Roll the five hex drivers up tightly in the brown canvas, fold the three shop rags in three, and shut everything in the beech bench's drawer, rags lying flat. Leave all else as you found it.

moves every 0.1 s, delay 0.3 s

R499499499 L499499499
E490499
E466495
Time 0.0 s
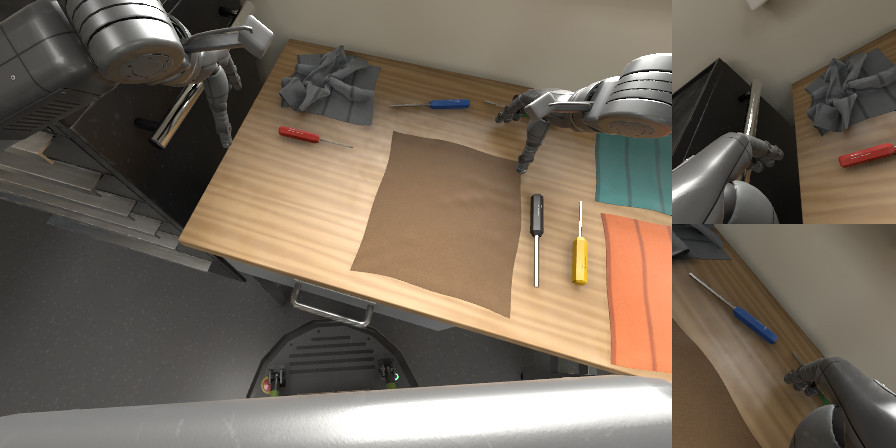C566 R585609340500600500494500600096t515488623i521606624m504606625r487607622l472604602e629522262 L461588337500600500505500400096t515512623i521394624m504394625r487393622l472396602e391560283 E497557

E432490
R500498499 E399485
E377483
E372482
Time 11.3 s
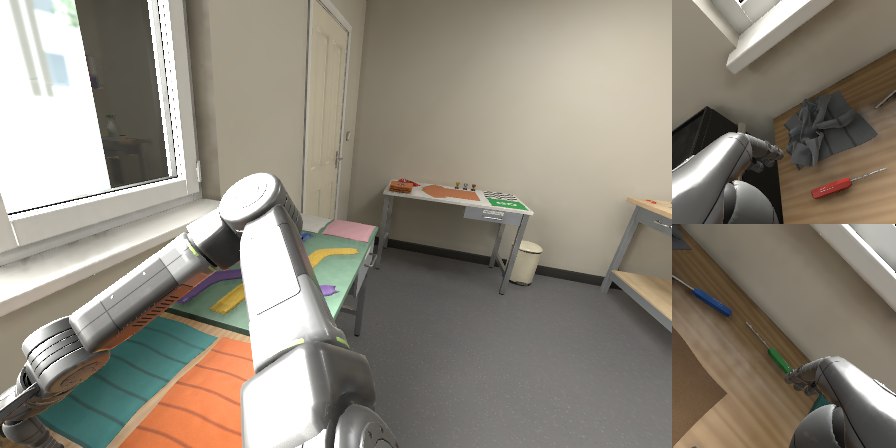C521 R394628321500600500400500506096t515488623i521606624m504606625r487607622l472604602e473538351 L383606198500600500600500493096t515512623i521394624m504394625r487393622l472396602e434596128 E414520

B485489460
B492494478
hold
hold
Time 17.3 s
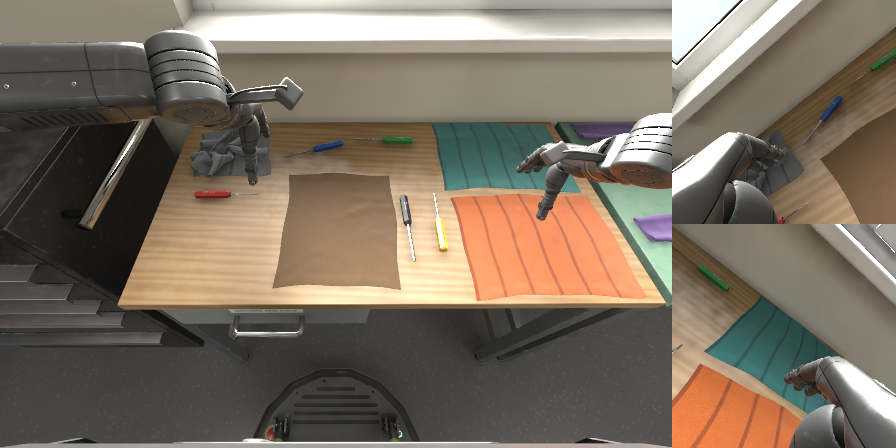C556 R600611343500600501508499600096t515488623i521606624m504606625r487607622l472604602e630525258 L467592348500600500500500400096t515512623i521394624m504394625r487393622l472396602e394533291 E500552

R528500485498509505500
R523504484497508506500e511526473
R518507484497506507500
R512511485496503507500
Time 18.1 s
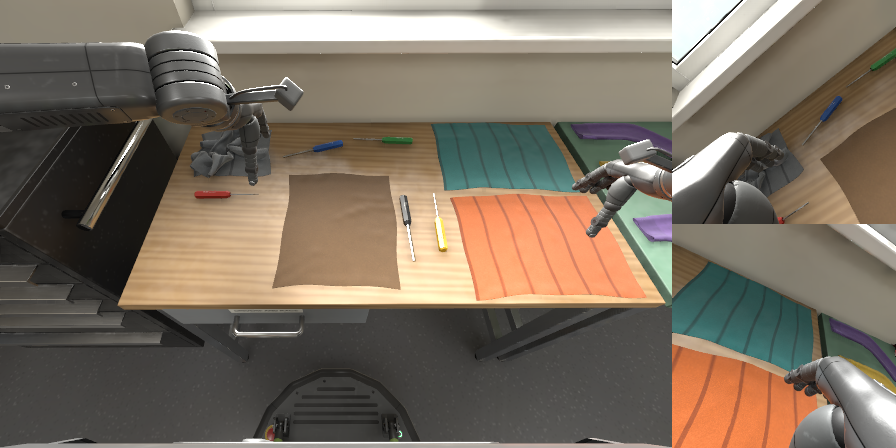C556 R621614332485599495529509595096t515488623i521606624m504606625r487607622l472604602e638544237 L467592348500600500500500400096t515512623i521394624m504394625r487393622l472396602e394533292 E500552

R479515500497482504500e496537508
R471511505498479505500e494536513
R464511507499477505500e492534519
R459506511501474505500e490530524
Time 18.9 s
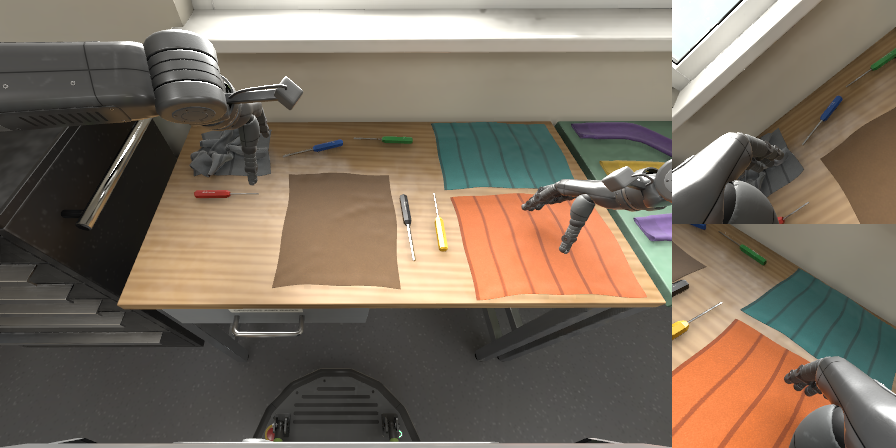C556 R602625333480595478476517596096t515488623i521606624m504606625r487607622l472604602e634573246 L467592348500600500500500400096t515512623i521394624m504394625r487393622l472396602e394533292 E500552

R451484514508469502500e483507537
R454480513508470501500e482502537
R456479512508471501500e482499536
R459478510509472500500e482495534
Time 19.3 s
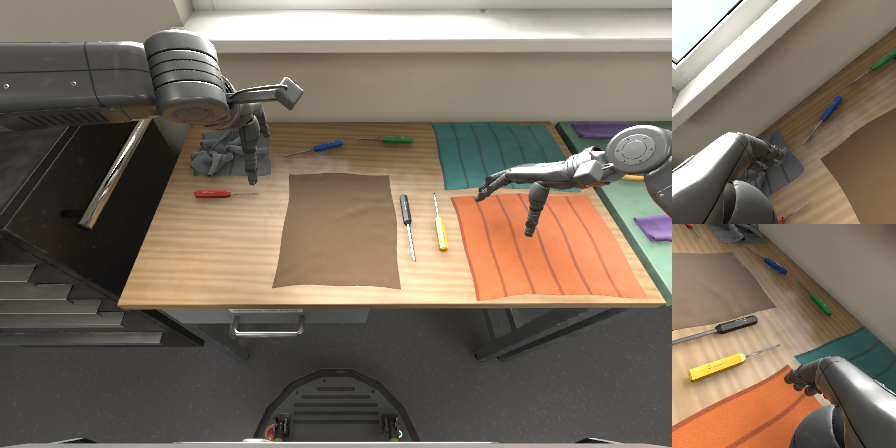C557 R585622339485596477441510580096t515488623i521606624m504606625r487607622l472604602e629578257 L467592348500600500500500400096t515512623i521394624m504394625r487393622l472396602e394533291 E500552

R463478508509474500500e483492530
R467477507509476500500e484490528
R471479505508478499500e485489525
R476481504507481498500e486489522
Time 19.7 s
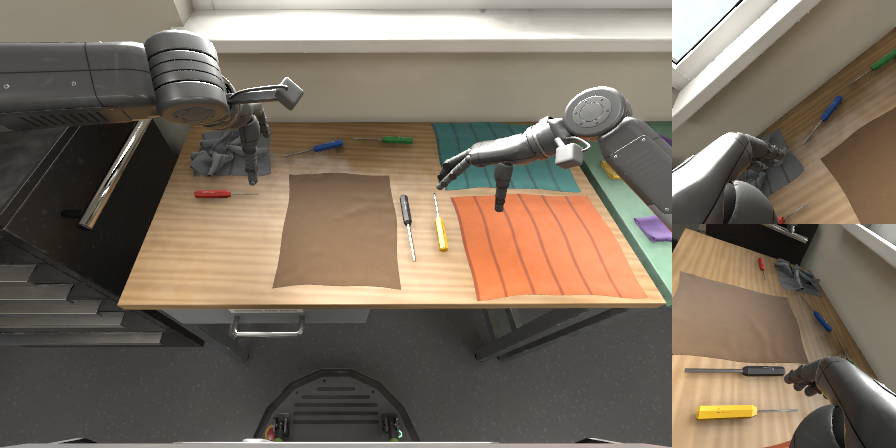C557 R565613345493599485410501544096t515488623i521606624m504606625r487607622l472604602e620577275 L467592348500600500500500400096t515512623i521394624m504394625r487393622l472396602e394533291 E500552

R479482503506484499500e488489518
R483486501505487499500e490491514
R487488501504490499500e492493511
R491491500502493499500e494494508
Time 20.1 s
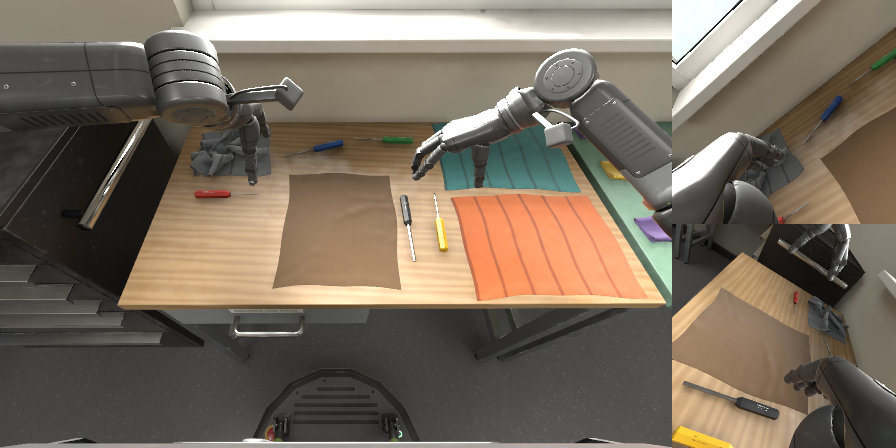C557 R555606347498600494402499517096t515488623i521606624m504606625r487607622l472604602e615573283 L467592348500600500500500400096t515512623i521394624m504394625r487393622l472396602e394533291 E500552

R495495500501496500500
R498497499501498500500
hold
hold
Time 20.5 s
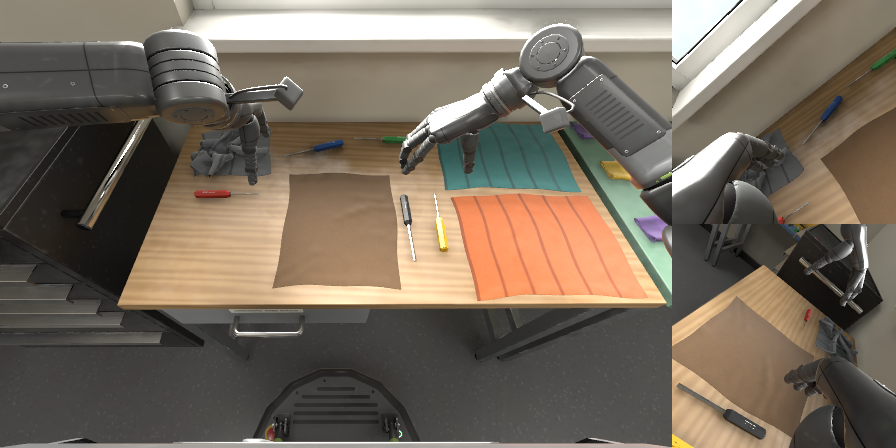C557 R549601348500600499400500501096t515488623i521606624m504606625r487607622l472604602e612569288 L467592347500600500500500400096t515512623i521394624m504394625r487393622l472396602e394533291 E500552

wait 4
R500498498
hold
hold
hold
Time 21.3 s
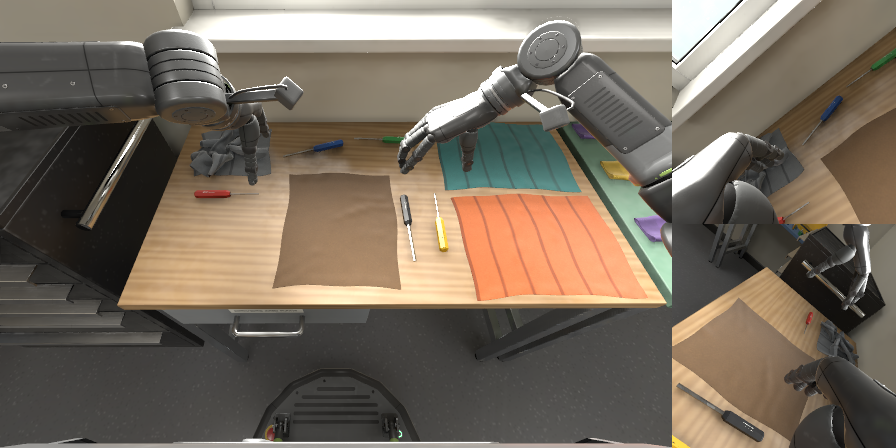C557 R548601348500600500400500500096t515488623i521606624m504606625r487607622l472604602e612569288 L467592347500600500500500400096t515512623i521394624m504394625r487393622l472396602e394533291 E500552

R498502499t500505501i500495501m500495500r500495500l500497502 L496502500t500495501i500505501m500505500r500505500l500503502
R498505499t500510501i500490501m500489500r500489500l500492504 L491507502t500490501i500510501m500511500r500511500l500508504
R496509499t500511501i500487501m500488500r500488500l500491504 L483514505t500489501i500513501m500512500r500512500l500509504
R495513499t500513500i500488500m500488500r500488500l501492504 L476519508t500488500i500512500m500512500r500512500l501508504
R494518499t500512500i500489500m500488500r500488500l501494503 L469524511t500488500i500511500m500512500r500512500l501506503
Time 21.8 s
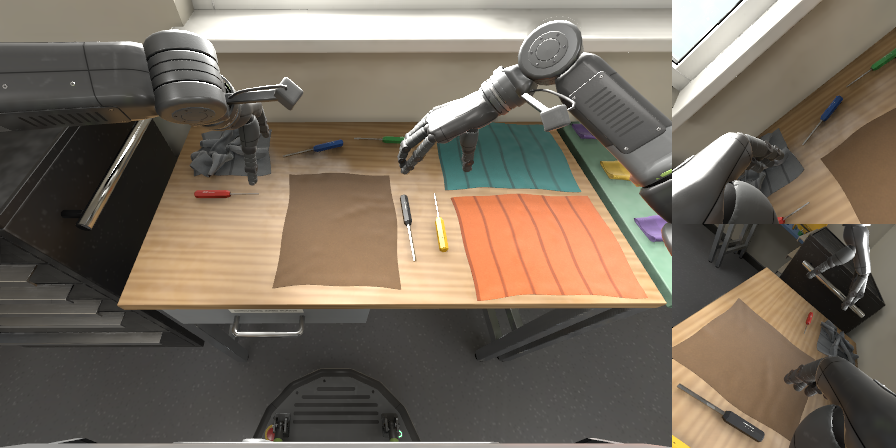C557 R548601348500600500400500500096t515489623i521604625m504605625r488605622l472604603e612570288 L466592348500600500500500400096t515511623i521396625m504395625r487395622l472396603e394533291 E500552

R493520499t500512500i500489500m500488500r500488500l500490502 L465527512t500488500i500511500m500512500r500512500l500510502
R493521499t500512500i500489500m500488500r500488500l500490501 L464529512t500488500i500511500m500512500r500512500l500510501e486512487
R493521499t500511500i500489500m500489500r500489500l500489500 L464529512t500499500i500502500m500503500r500506500l500508500
R494521499t500503500i500498500m500499500r500495500l500493500 L464529512t500491499i500504499m500502499r500505500l500507500
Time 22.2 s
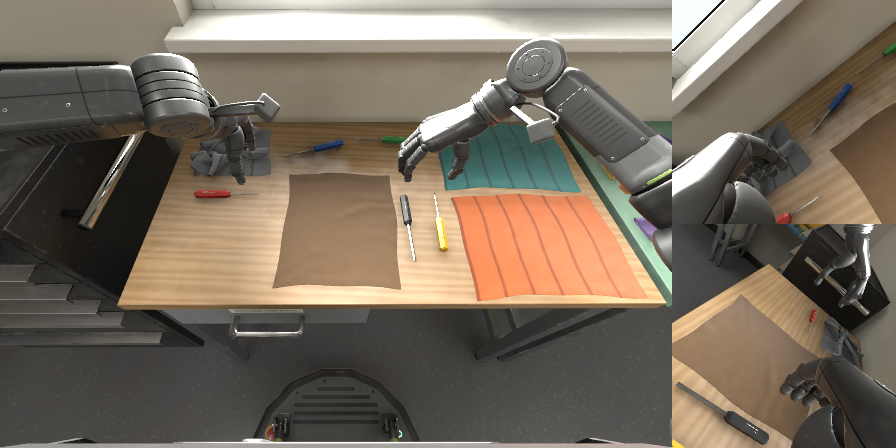C557 R546608348500600500400500500064t515507624i521586626m504587625r488587622l473592608e610573288 L455602352500600499500499400064t515493624i521414626m504414625r488413622l473408608e387540286 E500552

R494521499t501514498i500493499m500496499r500497500l500494500 L464529511t499500500i500503500m500502500r500502500l500502500
R494519500t500501500i500498500m500497500 L468525511t500496500i500505500m500505500r500503500l500504500
R495516500t500506499i500494499 L473521509t500498500
R497511499t499496500i500501500 L481515506t501487498i500506499
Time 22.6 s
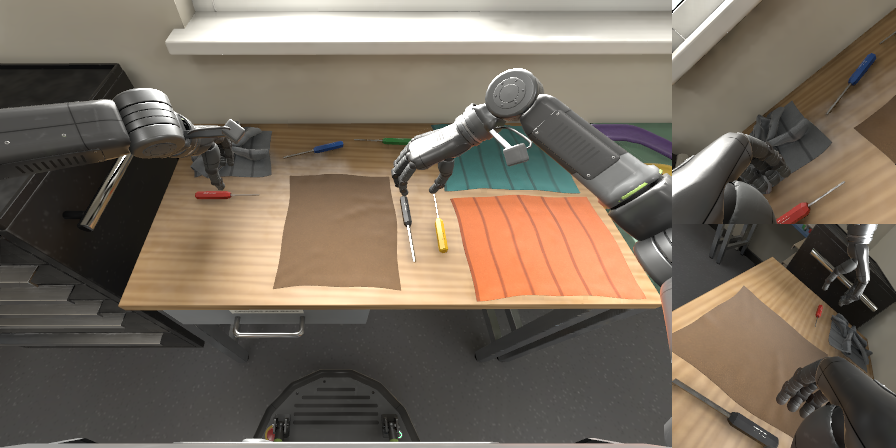C556 R543618349500600500400500500044t515518624i521576626m504577625r488575622l472578609e609578288 L440616358500600499500499400047t515484624i521422625m504421625r488423622l473420609e382546281 E500552

R498506498t500498500 L488509503t500499500i500501500m500501500
R499502499t500497501 L494503501t500495500i500503500m500502500
L499500500t500504501i500498500m500501500
Li500498500
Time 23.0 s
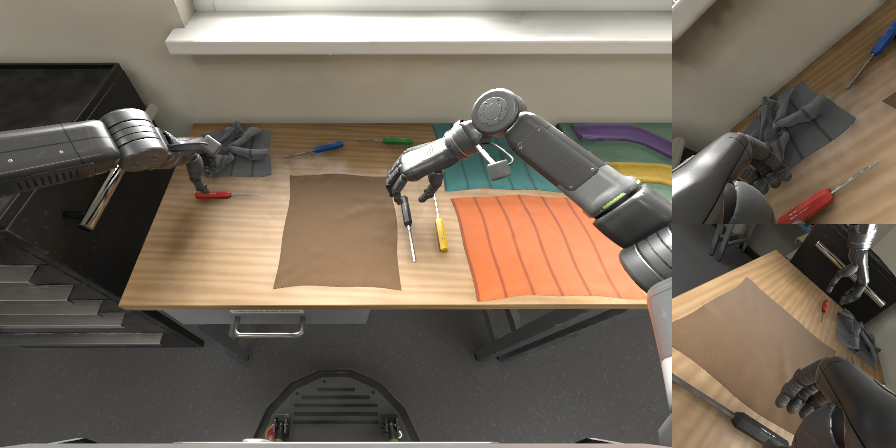C556 R542624349500600500400500500034t515523624i521571625m504573625r488574622l472576609e608580288 L430624361500600499500499400038t515479624i521427625m504425625r488425622l472423609e381549280 E500552

R501499499 L501499499m500499500
hold
hold
L501498499
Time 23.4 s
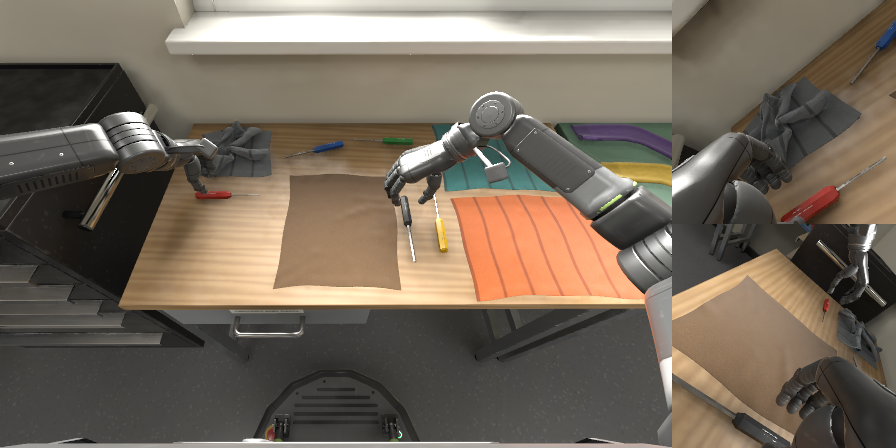C556 R541625349500600500400500500038t515520625i521573625m504573625r488574622l472576609e607580288 L428625362500600500500500400039t515480624i521426625m504426625r488425622l472423609e381550279 E500552

R501499499
L501498499
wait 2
L500498499
L500499499
L500502499
L501505499
L501505499
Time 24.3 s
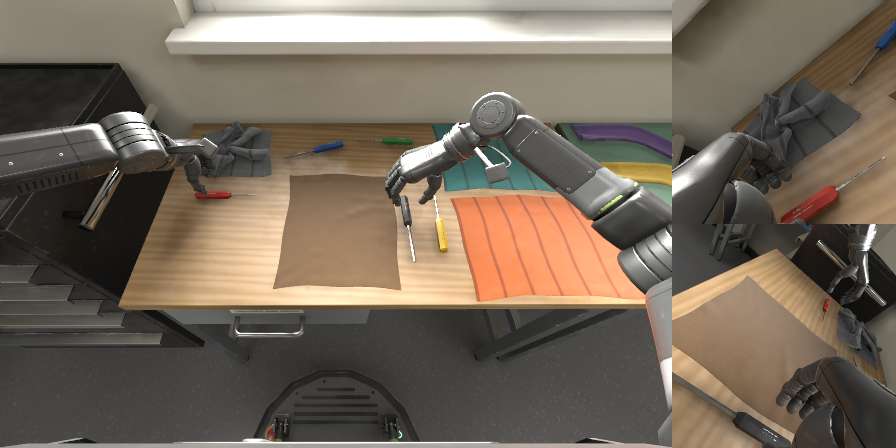C556 R541625349500600500400500500038t515520625i521573625m504573625r488574622l472576609e607580287 L429625362500600500500500400039t515480624i521426625m504425625r488425622l472423609e380550279 E500552

L500504499
L500504499e501499502
L500505498
L501504499
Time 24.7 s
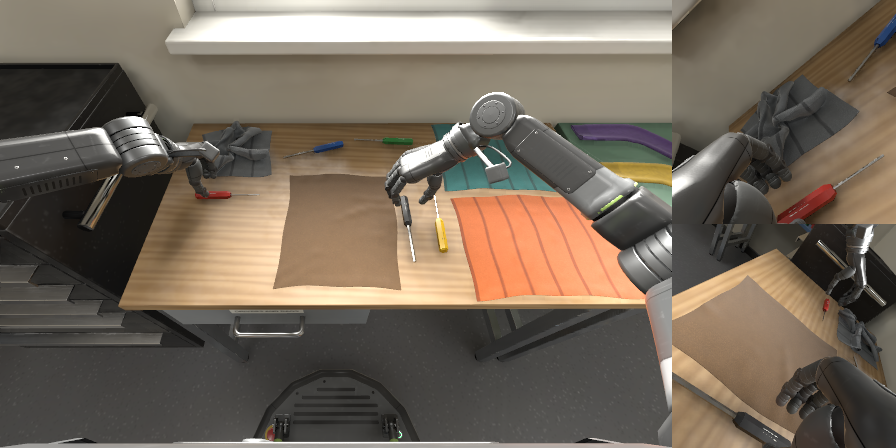C556 R541625349500600500400500500038t515520625i521573625m504573625r488574622l472576609e607580287 L429627362500600500500500400039t515480624i521426625m504425625r488425622l472423609e381551280 E500552

L500504499
L500505499
L500505499
L501505499
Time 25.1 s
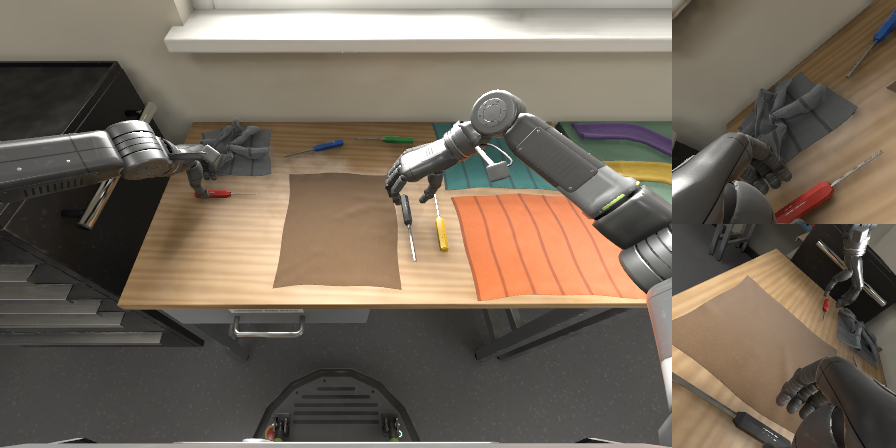C557 R541624348500600500400500500038t515520625i521573625m504573625r488574622l472576609e608580287 L429629361500600500500500400039t515480624i521426625m504425625r488425622l472423609e381551280 E500552

L500505499
L500505499
L500503499
L501502499
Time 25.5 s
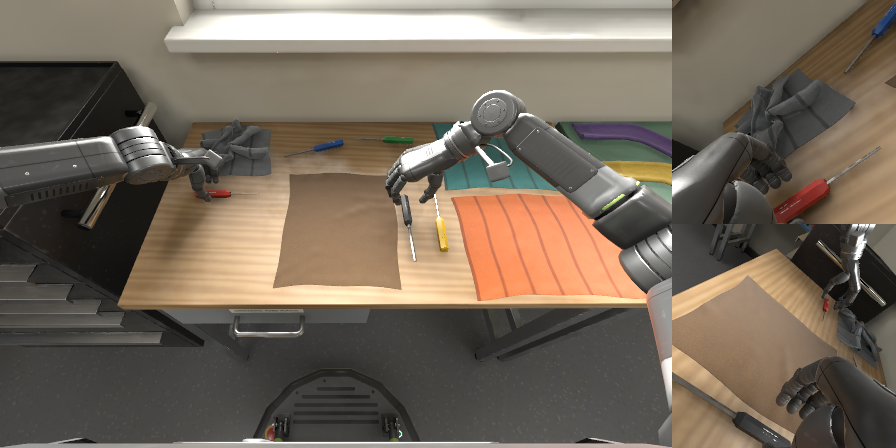C557 R541624348500600500400500500038t515520625i521573625m504573625r488574622l472576609e608580287 L429632361500600500500500400039t515480624i521426625m504425625r488425622l472423609e381552280 E500552

L500501499
L500501499
L500502499
hold
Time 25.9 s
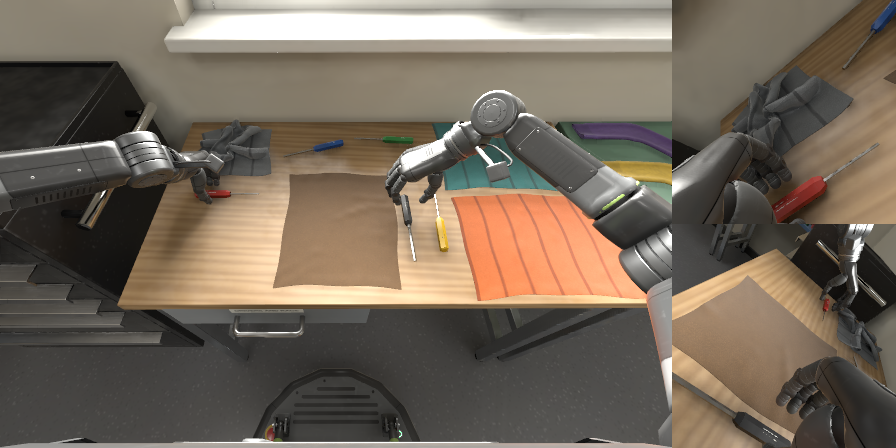C557 R541624348500600500400500500038t515520625i521573625m504573625r488574622l472576609e608580287 L429633361500600500500500400039t515480624i521426625m504425625r488425622l472423609e382553281 E500552

L501502499
L501502499
L500502499
L500501500
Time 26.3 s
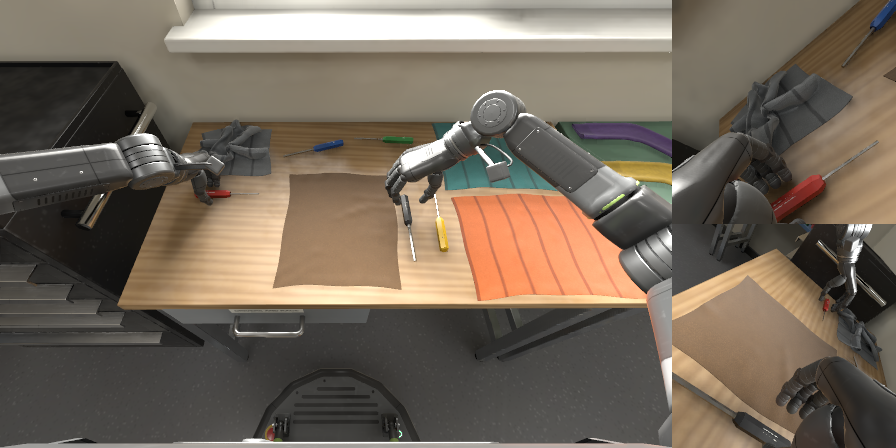C557 R541624348500600500400500500038t515520625i521573625m504573625r488574622l472576609e608580287 L429634361500600500500500400039t515480624i521426625m504425625r488425622l472423609e382553281 E500552

L500501499
L500502499
L500499499
Lt499500500
hold
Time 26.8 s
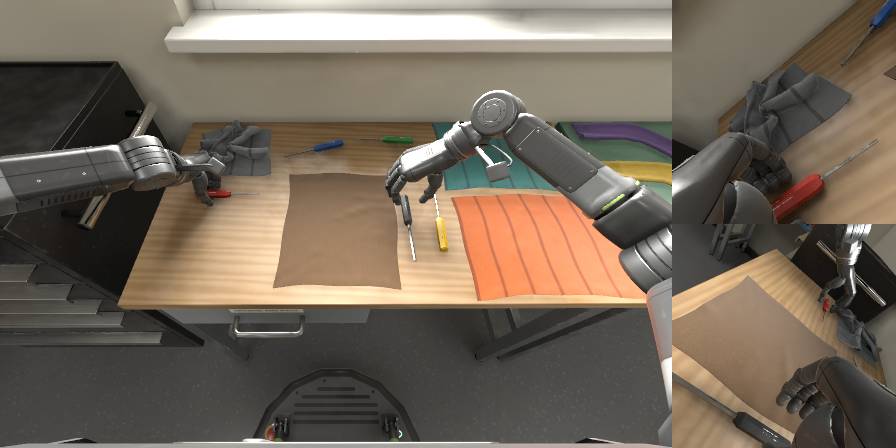C557 R541624348500600500400500500038t515520625i521573625m504573625r488574622l472576609e607580288 L428635361500600500500500400040t515480624i521426625m504425625r488425622l472423609e382554281 E500552

hold
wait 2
R500501499
R500503499
R500506499 L501498499t500501500
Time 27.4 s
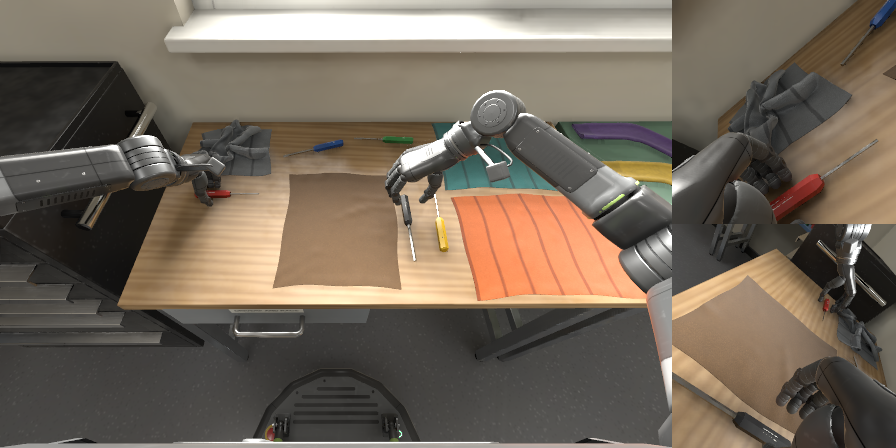C557 R541624348500600500400500500038t515520625i521573625m504573625r488574622l472576609e607580287 L428635361500600500500500400040t515480624i521426625m504425625r488425622l472423609e382554281 E500552

R501509499
R501513499
R501514499
R500513499
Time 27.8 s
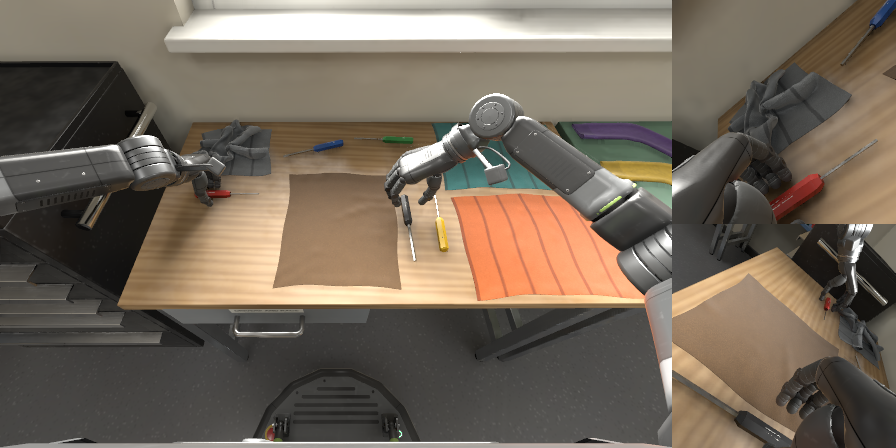C557 R541626348500600500400500500038t515520625i521573625m504573625r488574622l472576609e607581287 L429635361500600500500500400040t515481624i521426625m504425625r488425622l472423609e382554281 E500552

R500511499
R500508499
R500505499 L500498499
hold
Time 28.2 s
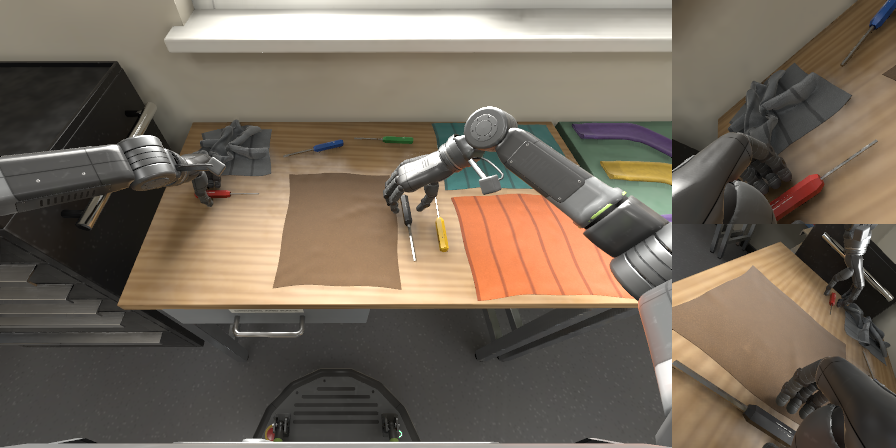C557 R542633348500600500400500500038t515520625i521573625m504573625r488574622l472576609e606584286 L429635361500600500500500400040t515481624i521426625m504425625r488425622l472423609e382554281 E500552

hold
hold
Rt500506500i500496500m500495500r500495500l500495500 Lt500495500i500504500m500505500r500505500l500505500
hold
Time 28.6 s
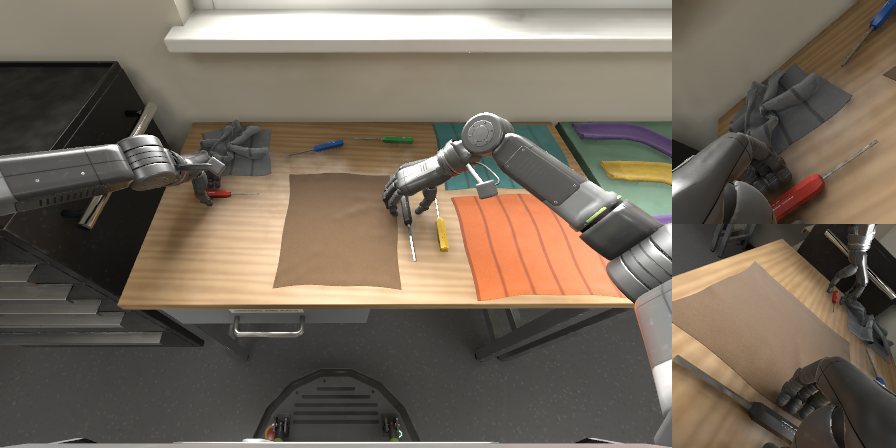C557 R541635348500600500400500500038t515520625i521573625m504573625r488574622l472576609e606584286 L429635361500600500500500400040t515481624i521426625m504425625r488425622l472423609e382554281 E500552

Rt500506500i500496500m500495500r500495500l500495500 Lt500495500i500504500m500505500r500505500l500505500
Rt500505500i500496500m500495500r500495500l500495500 Lt500496500i500504500m500505500r500505500l500505500
Rt500505500i500496500m500495500r500495500l500495500 Lt500496500i500504500m500505500r500505500l500505500
Rt500505500i500496500m500495500r500495500l500495500 Lt500496500i500504500m500505500r500505500l500505500
Rt500505500i500496500m500495500r500495500l500495500 Lt500495500i500504500m500505500r500505500l500505500
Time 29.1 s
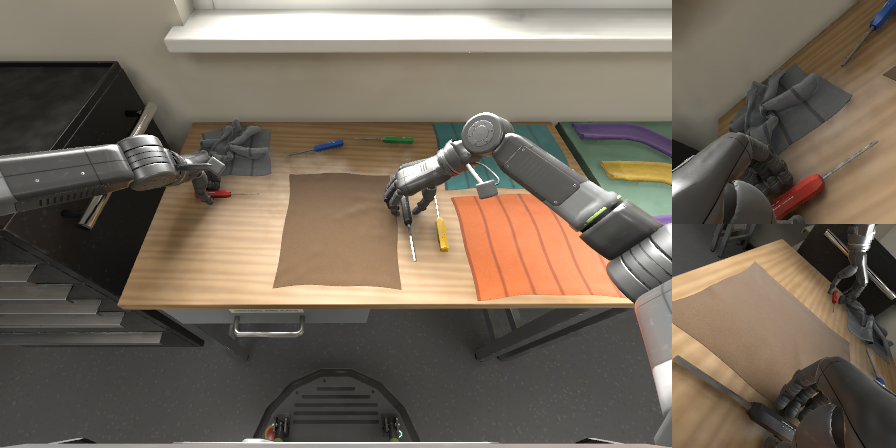C557 R541635348500600500400500500025t515527625i521568625m504567625r488568622l472569609e606584286 L429635361500600500500500400029t515475624i521431625m504432625r488431622l472430609e382554281 E500552

Rt500503500i500496500m500495500r500495500l500495500 Lt500495500i500504500m500505500r500505500l500505500
Rt500500499i500495500m500500499r500495500l500495500 Lt500495500i500505500m500505500r500505500l500505500
Ri500495500r500494500l500495500 Lt500501500i500505500m499500500r500505500l500505500
Rt500508498i500499499m500497499r500496500 Lt500501500i500503500m500499500r500505500l500505500
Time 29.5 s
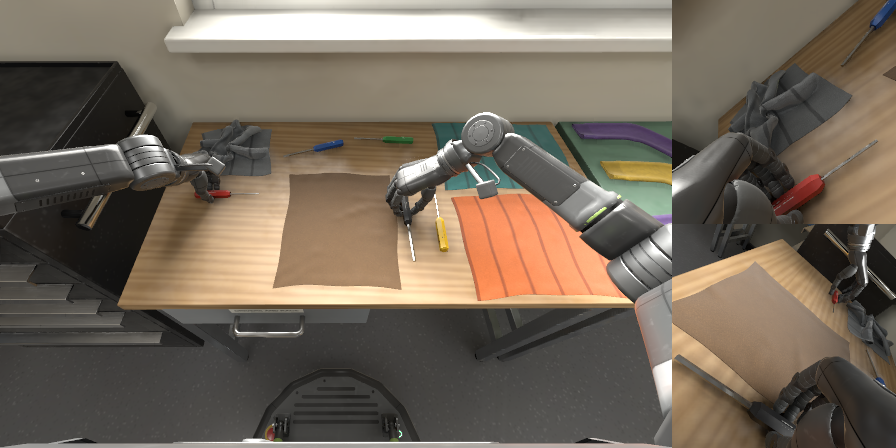C557 R541634348500600500400500500017t515531625i521563625m504562626r488561622l472563609e606584286 L429635361500600500500500400018t515470625i521436625m504438625r488438622l472436609e382554281 E500552

Rt501517496i500497498m500494499r500498499 Lt501490498i500502499m500503499l500502500
Rt502524493i500493497m500493498r500498499 Lt501481495i500505498m501505498r500501500
Ri499490497r500496499 Lt502476492i500508497m500506498r500503499
Rt500516495i499491498r500497499 Lt501479493i499510497
